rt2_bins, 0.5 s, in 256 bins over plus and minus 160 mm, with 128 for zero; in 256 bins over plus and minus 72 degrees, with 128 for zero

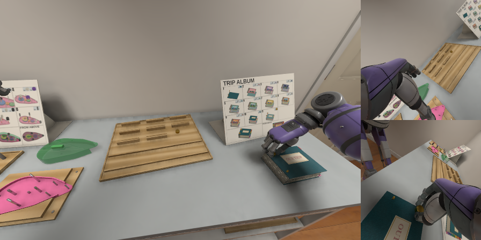R 559 -291 62, 0 0 -100, -26 97 0, 13, tips 15 33 123, 24 61 125, 6 62 124, -10 40 63. L 290 380 362, 0 0 -100, -100 0 0, 96, tips 15 12 123, 21 -106 124, 4 -106 125, -13 -107 122. Base. Head 9 36. Camera 189 14 452, 79 13 -59, 16 -99 0

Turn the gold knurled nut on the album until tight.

0 128 127 128 128 127 45 255 128 124 130 128 129 128 128 130 129 128 128 125 128 128 128 128 128 128 0 128 128 128 128 128 128 128 128 128 128 128 128 128 128 128 128 128
